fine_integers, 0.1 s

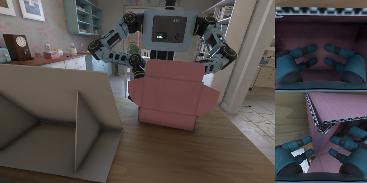R 463 -112 50, 55 24 -80, 1 95 30, 37, tips 19 -27 111, 19 26 111, -19 26 111, -19 -26 111. L 468 14 -4, 0 0 -100, 15 99 0, 14, tips 20 15 109, 19 -16 109, -19 -16 109, -19 15 109. Base. Camera 958 -128 323, -92 -4 -38, -7 100 5
46268,-11214,4997,1354,25358,3856,3677,1857,-2658,11107,1857,2639,11085,-1857,2634,11064,-1857,-2623,11078,46805,1391,-413,-2371,-31307,-3,1410,2048,1456,10869,1857,-1574,10938,-1857,-1634,10927,-1857,1526,10937,0,0,0

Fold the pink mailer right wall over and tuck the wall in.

46022,-11214,2253,1004,24876,2333,3649,1857,-2629,11062,1857,2644,11044,-1857,2633,11057,-1857,-2603,11023,46787,1540,-1322,-2399,-31320,13,2275,1870,1875,11285,1857,-1937,11198,-1857,-1864,11095,-1857,1668,11119,-6,-6,1
